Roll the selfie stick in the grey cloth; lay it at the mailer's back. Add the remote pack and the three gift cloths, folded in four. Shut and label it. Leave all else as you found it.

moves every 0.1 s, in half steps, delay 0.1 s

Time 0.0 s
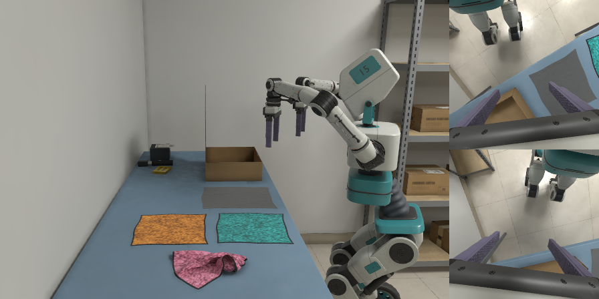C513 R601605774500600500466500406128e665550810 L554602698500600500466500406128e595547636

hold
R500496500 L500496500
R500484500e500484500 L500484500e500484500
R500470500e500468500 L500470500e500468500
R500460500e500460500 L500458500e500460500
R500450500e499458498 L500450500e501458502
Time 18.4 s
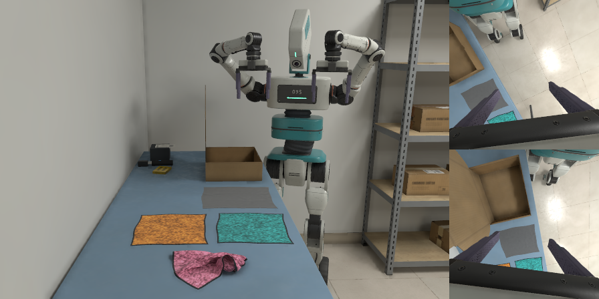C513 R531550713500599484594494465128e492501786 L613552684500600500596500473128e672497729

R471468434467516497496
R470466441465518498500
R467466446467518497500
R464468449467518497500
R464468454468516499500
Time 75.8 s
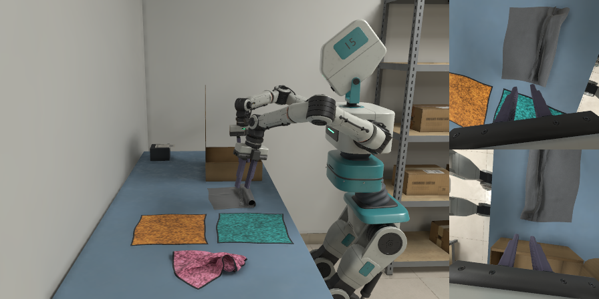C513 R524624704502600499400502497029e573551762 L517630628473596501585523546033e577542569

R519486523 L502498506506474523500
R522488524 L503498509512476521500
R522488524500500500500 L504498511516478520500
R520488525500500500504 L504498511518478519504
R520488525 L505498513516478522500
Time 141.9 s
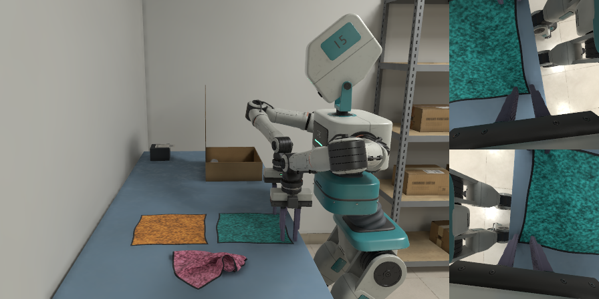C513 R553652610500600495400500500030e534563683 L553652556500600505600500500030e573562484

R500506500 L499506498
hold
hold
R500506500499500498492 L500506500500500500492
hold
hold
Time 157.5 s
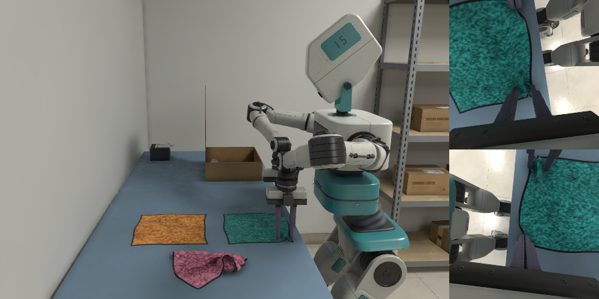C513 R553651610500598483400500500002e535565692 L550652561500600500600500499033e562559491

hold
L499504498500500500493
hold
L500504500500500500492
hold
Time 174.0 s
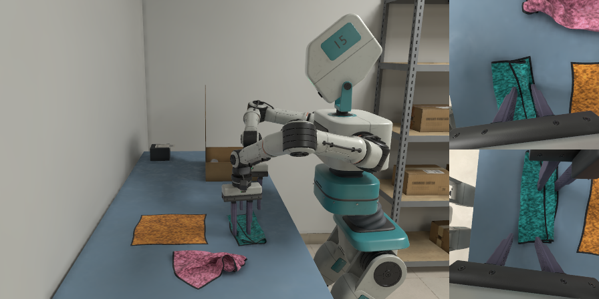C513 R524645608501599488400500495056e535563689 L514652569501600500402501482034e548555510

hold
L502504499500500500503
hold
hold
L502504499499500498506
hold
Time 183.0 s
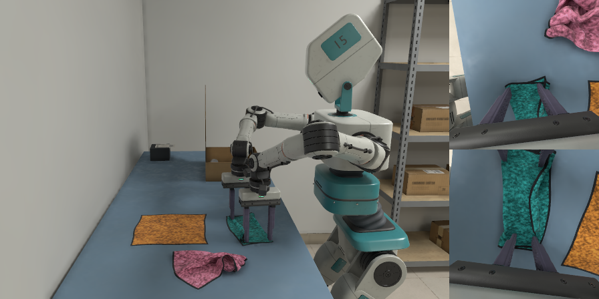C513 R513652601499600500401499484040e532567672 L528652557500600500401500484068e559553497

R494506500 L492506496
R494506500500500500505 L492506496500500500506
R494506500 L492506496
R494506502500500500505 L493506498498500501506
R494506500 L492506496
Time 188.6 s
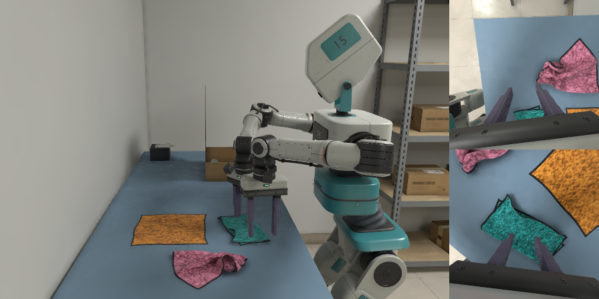C513 R517644580501600500440500580053e535561651 L528631524500600500401500484060e587559478

R497502499501532502500
R499502498500534500504
R499504498500534500500
R497504499500532500500
R497504499498524501500
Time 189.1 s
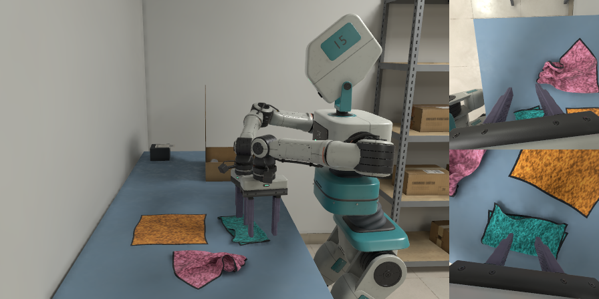C513 R516645579500600500469500595057e535561650 L528631524500600500401500484060e587559478

R499502498498518501500
R500500500500510500500
R500500500
hold
hold
R501508502
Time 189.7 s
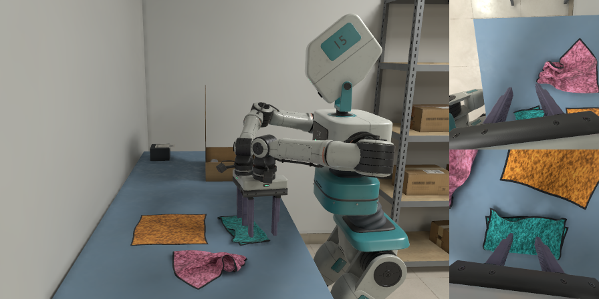C513 R516645579500600500477500597057e535560650 L528631524500600500401500484060e587559478

R501516502
R499520503500502500500
R499522503
R500522500500502500500
R500518500
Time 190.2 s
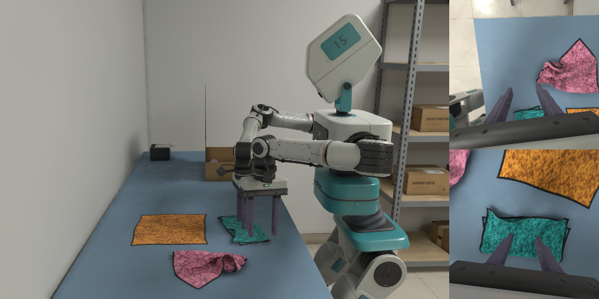C513 R516650580500600500478500598057e535563650 L528631524500600500401500484060e587559478

R500512500
R500510500
hold
R500506500
hold
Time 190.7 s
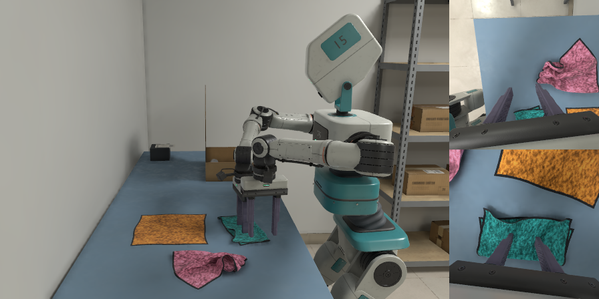C513 R516652580500600500478500598057e535564650 L528631524500600500401500484060e587559478

hold
hold
R500506500500500500492
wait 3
R500506500500500500492
hold
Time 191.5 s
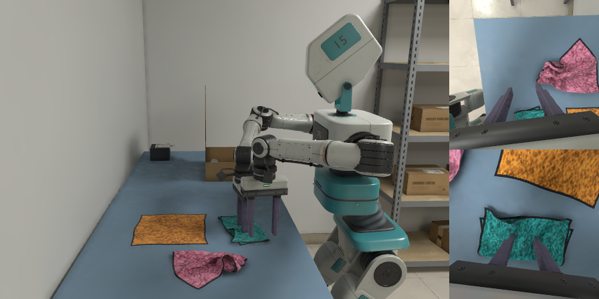C513 R516652580500600500478500598041e535564650 L528631524500600500401500484060e587559478

hold
hold
R501506502500500500493
hold
hold
hold
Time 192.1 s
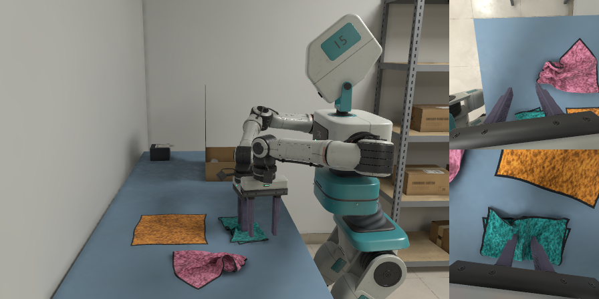C513 R516652580500600499478501598035e535564650 L528631524500600500401500484060e587559478

R501506502502500499492
hold
R500506500500500500503
hold
R501506502500500500494
hold
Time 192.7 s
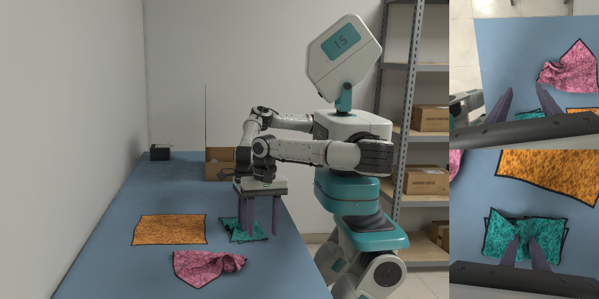C513 R516652580500600500479500598030e535564650 L528631524500600500401500484060e587559478

hold
hold
hold
hold
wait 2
R500506500500500500492
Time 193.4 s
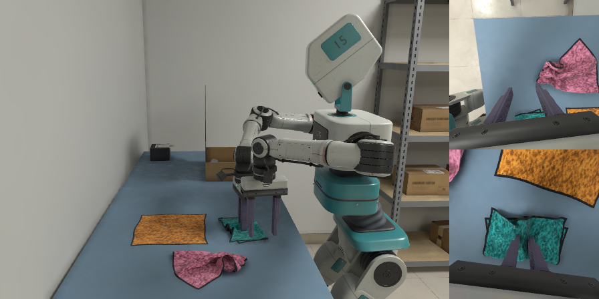C513 R516652580500600500479500598021e535564650 L528631524500600500401500484060e587559478

hold
hold
hold
R499506503502500499494
hold
R501506502500500500503
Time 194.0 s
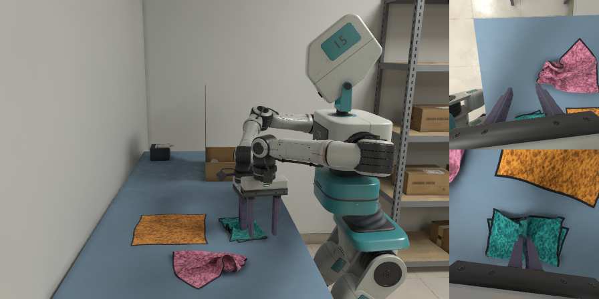C513 R516652580500600500479500598007e535564650 L528631524500600500401500484060e587559478

hold
R499506503500500500497
hold
R501504502502498499497
hold
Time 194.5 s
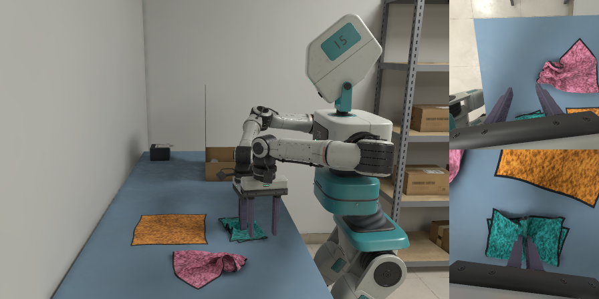C513 R516652580500600499479501598004e535564650 L528631524500600500401500484060e587559478

R500506500500500500497
hold
R501504502
R501502502
R500500500
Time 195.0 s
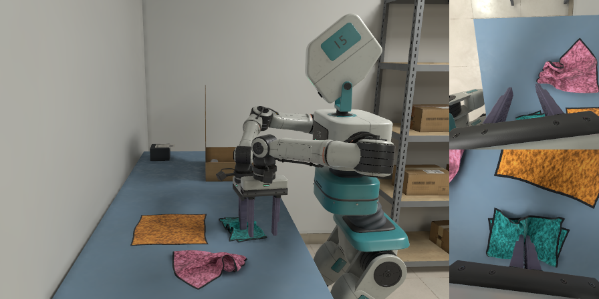C513 R516652580500600500478500598003e535564650 L528631524500600500401500484060e587559478

R500496500
R500494500
hold
hold
hold
R500494500
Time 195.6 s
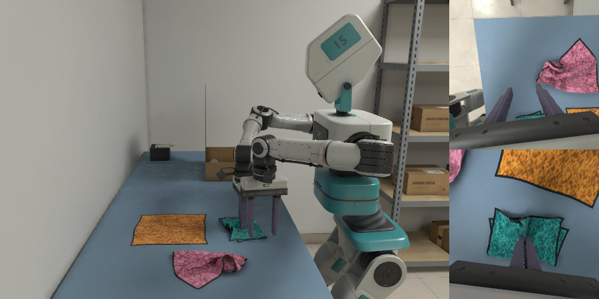C513 R516651580500600500478500598003e535564650 L528631524500600500401500484060e587559478

R500486500
R500478500
R500472500
R500470500
R500470500
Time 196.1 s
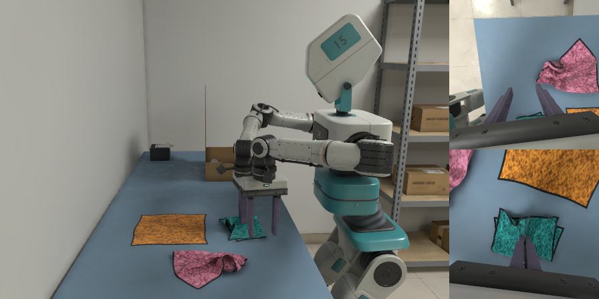C513 R516645580500600500478500598003e535560651 L528631524500600500401500484060e587559478

R500470500
R500470500
R500476500
R502484499
R500492500
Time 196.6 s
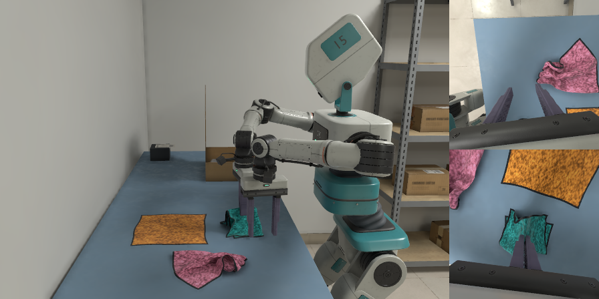C513 R516638580500600500478500598003e536557651 L528631524500600500401500484060e587559478

hold
R500500500
hold
R500498500
R500490500
R500482500
R500472500
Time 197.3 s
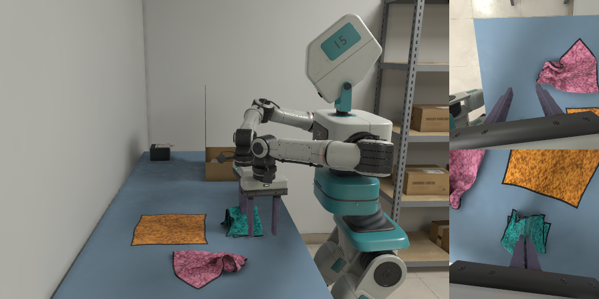C513 R516636580500600500478500598003e536556651 L528631524500600500401500484060e587559478

R500464500
R500460500
R500458500
R500460504500502500500
R502460510
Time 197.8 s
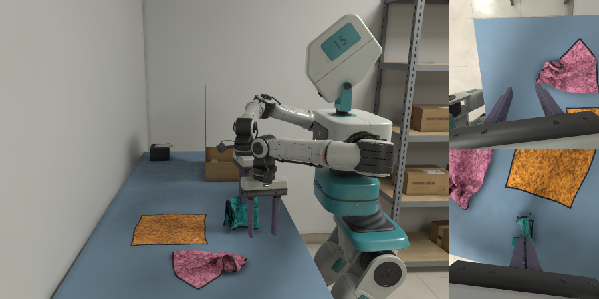C513 R516625580500600500479500598003e538551652 L528631524500600500401500484060e587559478

R504460522500504500500
R504462533e505470530
R503470531501502497500
R502478523501502497500
R502490512500502500500
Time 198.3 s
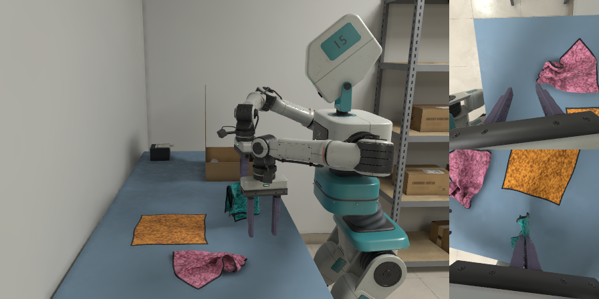C513 R517616587500600500481500598003e539545659 L528631524500600500401500484060e587559478

hold
hold
hold
R500500500
hold
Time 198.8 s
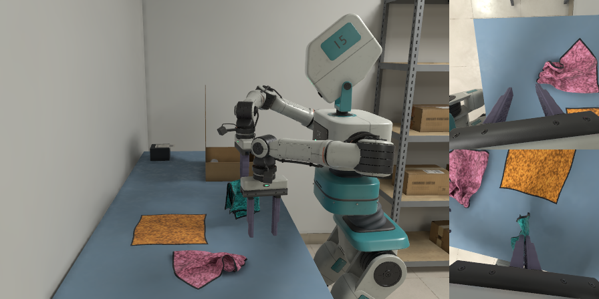C513 R517615588500600500482500598003e539544660 L528631524500600500401500484060e587559478

hold
hold
hold
hold
hold
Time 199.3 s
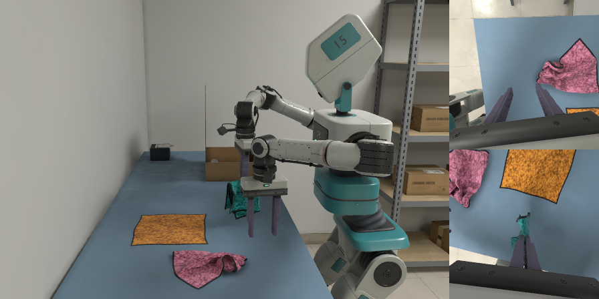C513 R517615588500600500482500598003e539544660 L528631524500600500401500484060e587559478

hold
hold
hold
hold
hold
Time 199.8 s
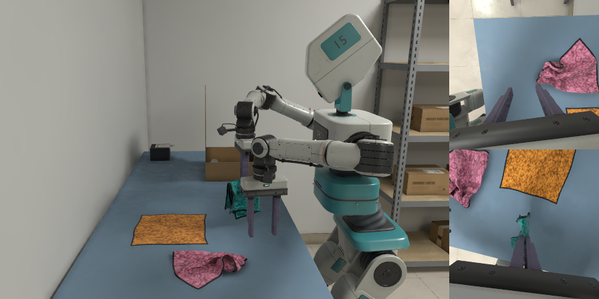C513 R517615588500600500482500598003e539544660 L528631524500600500401500484060e587559478

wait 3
R501492519
R500482540500502500500
R499470562
R501464578500502500500
R501464585502504499500
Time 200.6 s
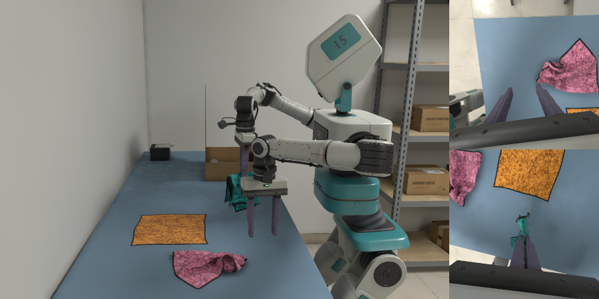C513 R517609600499600499483501599003e540541673 L528631524500600500401500484060e587559478

R502468587501504497500
R500470587501504497500
R500472587
R500476587502502499500
R500478587502504499500
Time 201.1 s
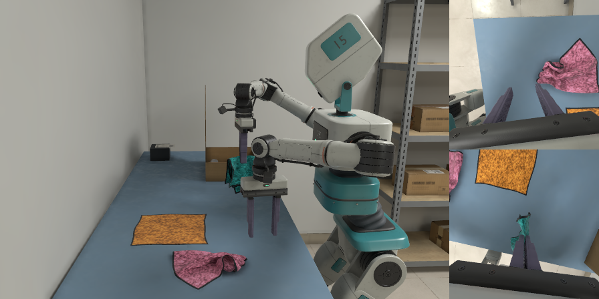C513 R517601625500600499486501599003e545539695 L528631524500600500401500484060e587559478

R499482590e534498570
R499484590500502500500
R501484589500502500500
R499484590502502499500
R500486592502502499500
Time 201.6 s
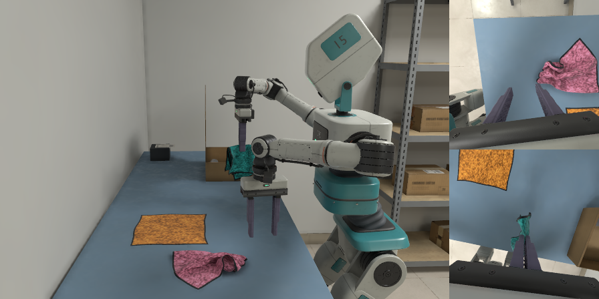C513 R517596650500600499489501599003e556541714 L528631524500600500401500484060e587559478

R500488592502502499500
R500488592502504499500
R498490592
R498492592e543516542
R500492592500502500500
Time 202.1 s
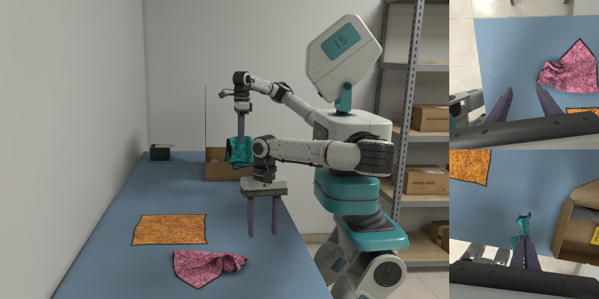C513 R517593676500600499491501600003e567547728 L528631524500600500401500484060e587559478

R500494592
R498498592502504499500
R499500590
R500500592503502501500
R500500592503502501500
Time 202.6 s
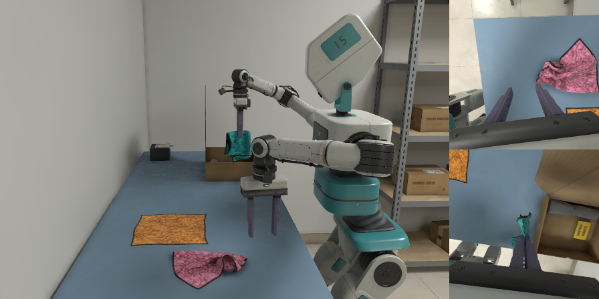C513 R517592702500600499493501600003e577554737 L528631524500600500401500484060e587559478

R498500592500504500500e527510516
R498500592
R498500588503502501500
R500500570503502501500
R500500551502502499500
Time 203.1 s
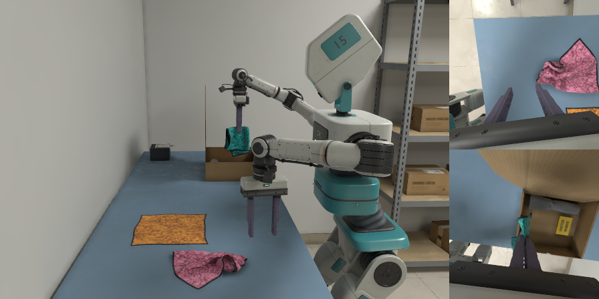C513 R517592726500600499495501600003e583557741 L528631524500600500401500484060e587559478

R499500526
hold
R500500500
hold
hold
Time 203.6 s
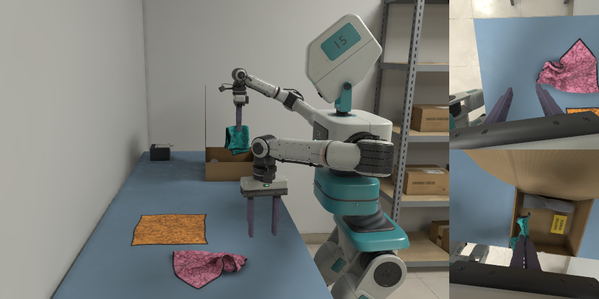C513 R517592729500600500496500600003e583557741 L528631524500600500401500484060e587559478

hold
hold
hold
hold
hold
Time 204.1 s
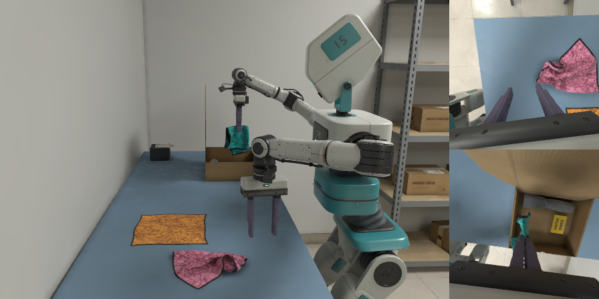C513 R517592729500600500496500600003e583557741 L528631524500600500401500484060e587559478

hold
hold
hold
hold
hold
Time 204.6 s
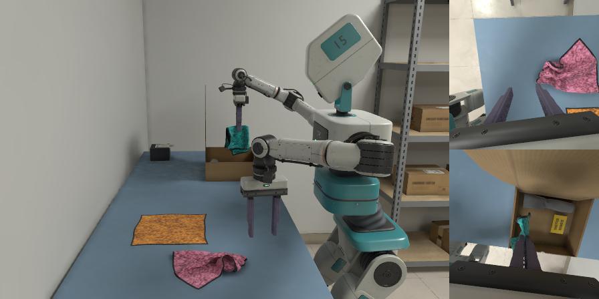C513 R517592729500600500496500600003e583557741 L528631524500600500401500484060e587559478

hold
hold
R500518500
R499538503
R500558504
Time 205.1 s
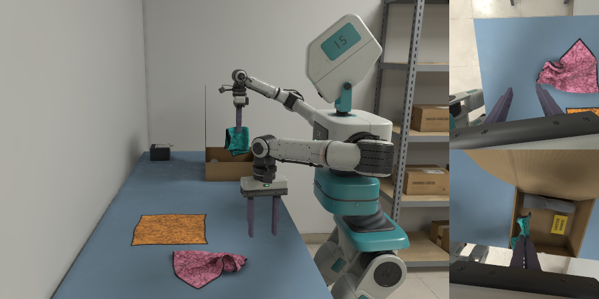C513 R517597729500600500496500600003e584559741 L528631524500600500401500484060e587559478

R500570506
R500572506
R500566506
R500560504
R500556506
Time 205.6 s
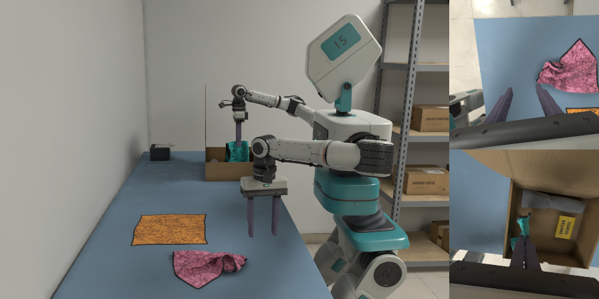C513 R517615731500600500496500600003e588566744 L528631524500600500401500484060e587559478

R499546509
R500534511498500501500
R499526515496500501500
R499522522496500501500
R498518524496500500500
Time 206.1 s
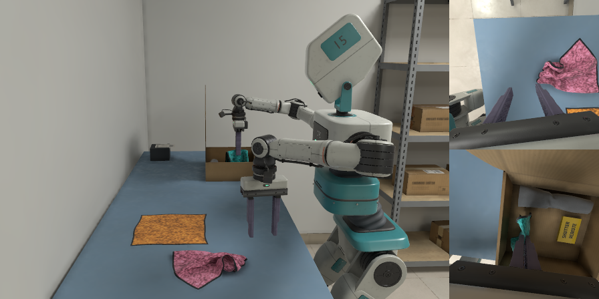C513 R517625735500600498495502600003e590569745 L528631524500600500401500484060e587559478

R498516524496502500500
R498514524496502501500
R499512526496500501500
R499510526494500500500
R499510526494500500500
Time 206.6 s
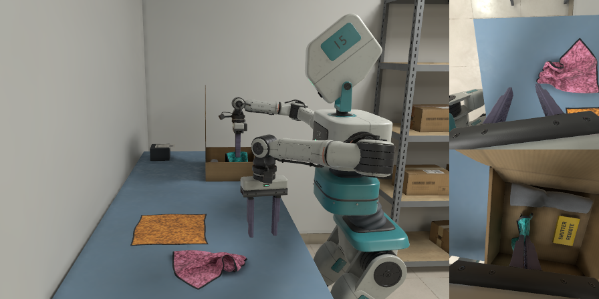C513 R516629742500600493496507600003e591570745 L528631524500600500401500484060e587559478

R498512524496500500500
R498512524496500500500
R498516524494500500500
R500520523494500500500e495492498
R500522523493500498500e490492497
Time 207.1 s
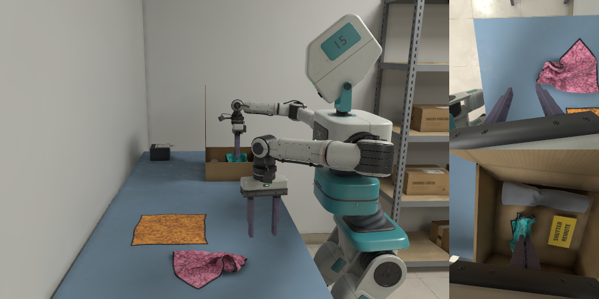C513 R516633749500599487496513599003e590570745 L528631524500600500401500484060e587559478

R498522524492502501500e487502499
R499526522492502501500
R499526522494500500500
R499526520494500500500
R498528518494500500500
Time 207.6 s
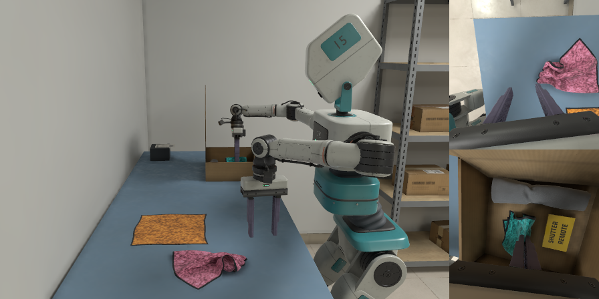C513 R516640755500598479496521598003e586571744 L528631524500600500401500484060e587559478

R500530517496500500500
R500530517496500500500
R499526513
R499522509498500501500
R500516506
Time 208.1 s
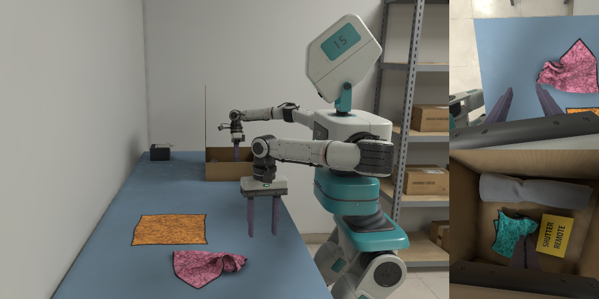C513 R515648759501597476496524597003e582572742 L528631524500600500401500484060e587559478

R501510502
R500506500
hold
hold
hold
R499498503
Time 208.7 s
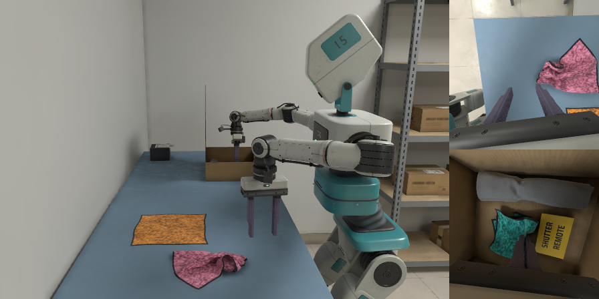C513 R516648759500597476496524597003e582573742 L528631524500600500401500484060e587559478

R500490504502500499500
R499480509504500499500
R500470513504500500500
R499474515
R500482517504500499500
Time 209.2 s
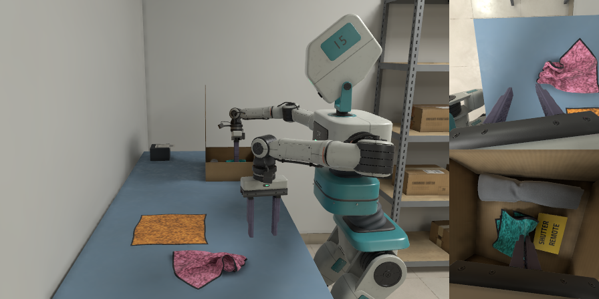C513 R515643762500598478496522598003e582571742 L528631524500600500401500484060e587559478

R498490524506500500500
R498494529506500500500
R499496532506500500500
R499498532509500501500
R498500530509500501500
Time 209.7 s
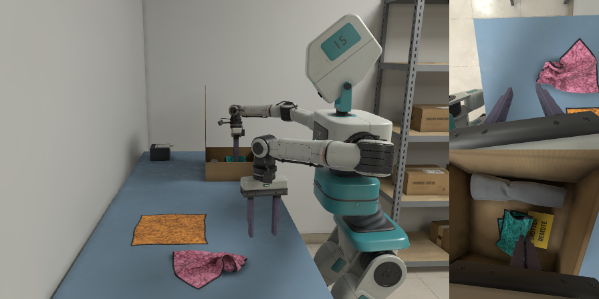C513 R515641769501599484496516599003e579571741 L528631524500600500401500484060e587559478

R500504528506500500500
R498512524506500500500
R497516520507500502500
R499516515506500500500
R500514511
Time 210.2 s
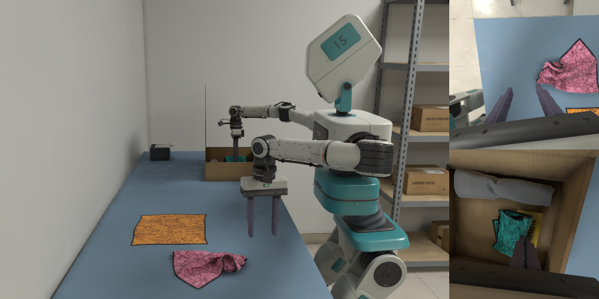C513 R515644776500600490496510599003e577571740 L528631524500600500401500484060e587559478

R500508506
hold
R500502500
hold
R500504500
R499510503
R500514504500500500511
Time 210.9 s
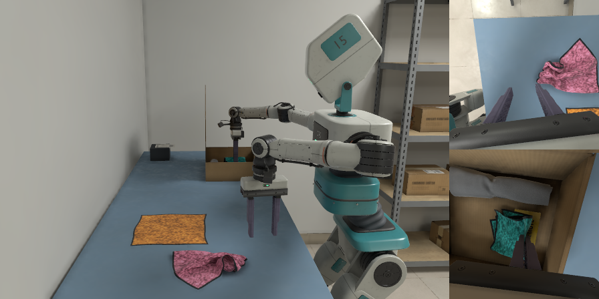C513 R515645776501600491496509599003e576572740 L528631524500600500401500484060e587559478

R499514503
R497510503501500502523
R497504503
R498502505500500500514
R500498511502502499500
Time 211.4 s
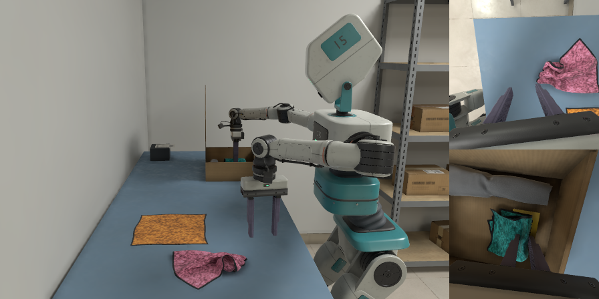C513 R515647777500600491495509599027e575573739 L528631524500600500401500484060e587559478

R499498513504500500500
R500496517504500500500
R500492517504500500500
R499486513504500500500
R499480509504500500500
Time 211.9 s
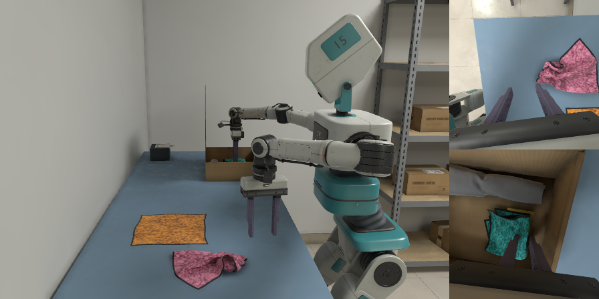C513 R515645781500600494496506600027e573572739 L528631524500600500401500484060e587559478

R500486506
hold
hold
hold
R499490498502500499500
